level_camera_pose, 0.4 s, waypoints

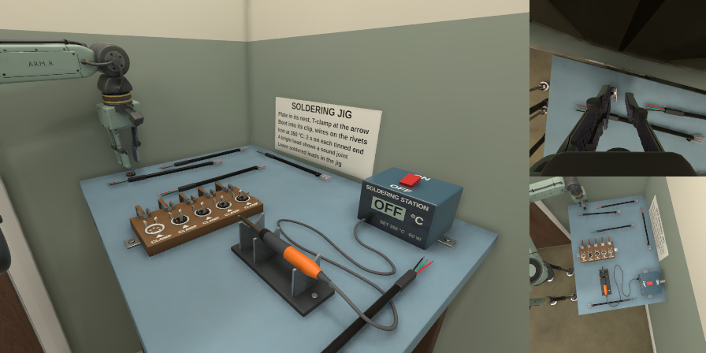R -364 234 701, -5 99 13, 60 -7 79, 24. Base. Camera 283, 0 38 92, 100 0 0
R409558425495599513560493579024 B500500500

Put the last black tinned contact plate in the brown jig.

R409564425494599513556493583024
